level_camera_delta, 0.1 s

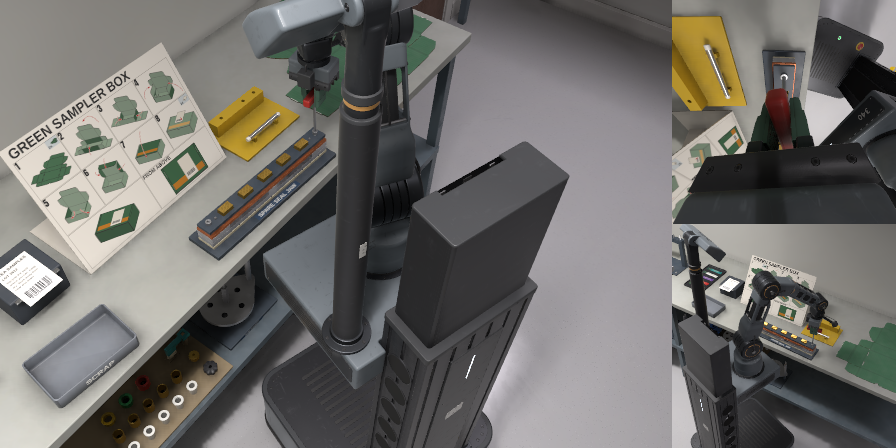R -27 990 1169, 1 100 -1, 90 -1 -44, 17. Base. Camera 1168, 2 77 63, 100 -2 0

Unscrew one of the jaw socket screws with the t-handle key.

R500496500500509500484 B500500500
